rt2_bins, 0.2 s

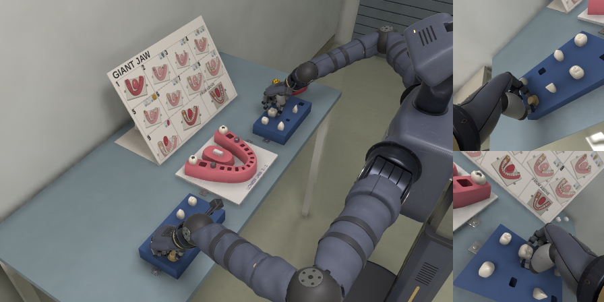R 559 -216 60, 0 0 -100, 100 2 0, 16, tips 15 24 124, 16 67 125, 6 44 72, -10 40 64, -21 40 58. L 480 482 61, 0 0 -100, -100 -2 0, 5, tips 15 -32 124, 15 -61 125, 6 -43 71, -10 -40 63, -21 -39 57. Base. Camera 15 943 1020, 40 -62 -68, -84 -55 1

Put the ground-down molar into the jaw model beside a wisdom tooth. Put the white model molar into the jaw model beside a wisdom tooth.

0 128 128 134 128 128 128 254 128 130 127 128 126 127 128 128 126 128 128 127 128 128 127 128 128 134 128 128 128 255 128 128 128 128 128 128 128 128 126 128 128 126 128 127 127 128 128 128
